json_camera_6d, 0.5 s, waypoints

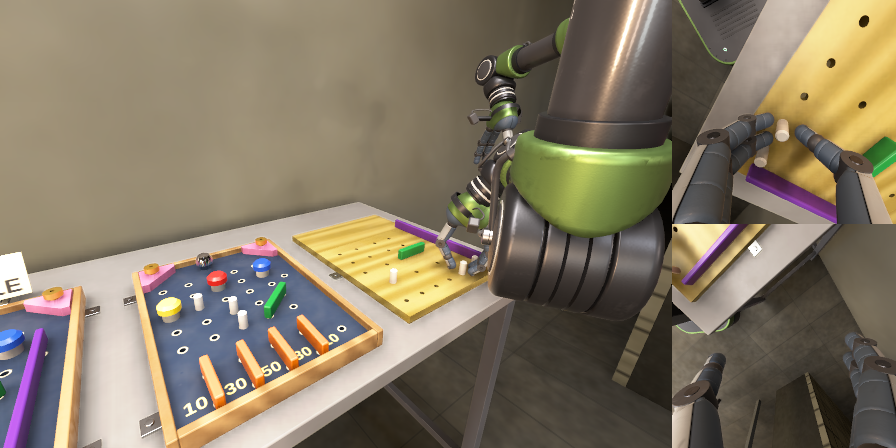R 421 -161 835, 0 93 36, -5 -36 93, 126, tips 0 -75 146, 12 74 147, -12 74 147. L 264 83 654, 0 93 36, -91 -15 38, 23, tips 0 21 146, 12 -19 147, -12 -19 147. Base. Camera 336, 0 -93 -36
{"right": {"position": [0.421, -0.161, 0.835], "rotation": [-0.999, 0.019, -0.048, -0.052, -0.358, 0.932], "gripper": 0.126, "thumb": [0.000, -0.075, 0.146], "index": [0.012, 0.074, 0.147], "middle": [-0.012, 0.074, 0.147]}, "left": {"position": [0.264, 0.083, 0.654], "rotation": [-0.413, 0.330, -0.849, -0.911, -0.149, 0.385], "gripper": 0.023, "thumb": [0.000, 0.021, 0.146], "index": [0.012, -0.019, 0.147], "middle": [-0.012, -0.019, 0.147]}, "base": [0.000, 0.000, 0.000]}

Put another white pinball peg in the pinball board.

{"right": {"position": [0.421, -0.161, 0.835], "rotation": [-0.999, 0.019, -0.048, -0.052, -0.358, 0.932], "gripper": 0.126, "thumb": [0.000, -0.075, 0.146], "index": [0.012, 0.074, 0.147], "middle": [-0.012, 0.074, 0.147]}, "left": {"position": [0.263, 0.084, 0.655], "rotation": [-0.413, 0.331, -0.848, -0.911, -0.149, 0.385], "gripper": 0.023, "thumb": [0.000, 0.021, 0.146], "index": [0.012, -0.019, 0.147], "middle": [-0.012, -0.019, 0.147]}, "base": [0.000, 0.000, 0.000]}
